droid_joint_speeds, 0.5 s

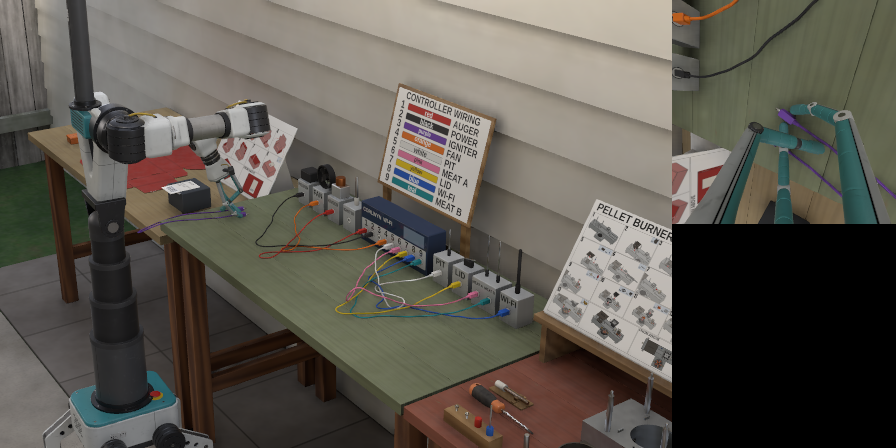R joints 89 -2 -109 88 -115 80 114, 496 132 17, 40 -13 -91, -87 27 -42, 47, tips 0 53 154, 16 8 200, -16 8 199. Torso joints 416. Base. Camera -788 -2753 1330, 45 80 -40, 87 -50 0

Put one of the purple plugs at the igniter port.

[0.00, 0.00, 0.00, 0.00, 0.00, 0.00, 0.00, 0.86, 0.000, 0.000, 0.000, -0.020, -0.010, -0.001, 0.018, -0.009, 0.001, 0.000, 0.000, 0.000, 0.000]
